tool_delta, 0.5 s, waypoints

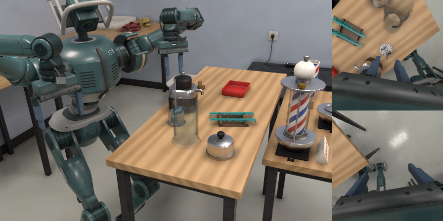R -319 414 847, 0 100 0, -72 0 -69, 110. L 14 419 1224, 3 98 -17, -98 -1 -21, 41. Base. Camera 644, -2 43 90, 100 4 0

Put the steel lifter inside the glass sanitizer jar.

R500500500 L492499552501500500479 B500500500
